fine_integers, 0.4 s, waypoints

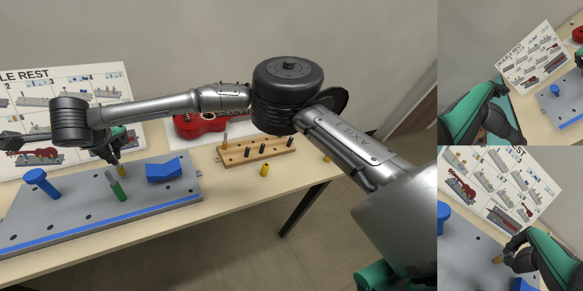R 535 113 106, 2 -3 -100, 100 1 2, 2, tips 15 39 124, 24 55 126, 6 58 125, -10 42 56, -22 42 50. L 448 419 325, 0 -1 -100, -100 0 0, 96, tips 15 12 123, 21 -106 124, 4 -106 125, -13 -107 122, -28 -104 102. Base. Head -20 36. Camera 140 -30 471, 68 -28 -68, -34 -94 5
53533,11279,10582,21892,22029,-43,212,1466,3902,12441,2431,5476,12577,649,5752,12499,-982,4243,5581,-2185,4168,5043,44820,41907,32500,22163,-22188,53,9600,1505,1202,12308,2111,-10568,12423,397,-10621,12530,-1255,-10690,12154,-2813,-10440,10220,0,0,0,-3473,6271

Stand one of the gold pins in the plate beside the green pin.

53371,11291,10461,21849,21973,469,0,1602,4974,12070,2241,4972,12343,622,5233,12273,-995,4228,5607,-2147,4171,5030,44808,41894,32508,22163,-22189,55,9600,1503,1198,12309,2111,-10565,12424,397,-10619,12530,-1257,-10691,12154,-2815,-10440,10221,1,0,-1,-3467,6272
